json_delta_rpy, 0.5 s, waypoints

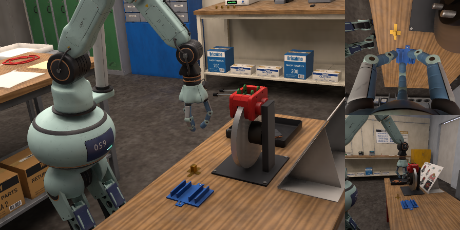R 440 107 200, 0 0 -100, 90 -43 0, 27, tips 0 -21 147, 19 11 147, -18 11 147. Base. Camera 1156 -986 749, -56 75 -36, 82 56 -10

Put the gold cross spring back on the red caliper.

{"arm": {"position": {"x": -38.1, "y": 6.2, "z": -149.2}, "rotation": {"roll": -0.1, "pitch": -0.1, "yaw": -5.9}, "index": {"index_x": 0.1, "index_y": 0.0, "index_z": 0.0}, "middle": {"middle_x": 0.0, "middle_y": 0.0, "middle_z": -0.1}}, "base": {"forward": -0.2, "left": 0.0, "turn_left": 0.0}}
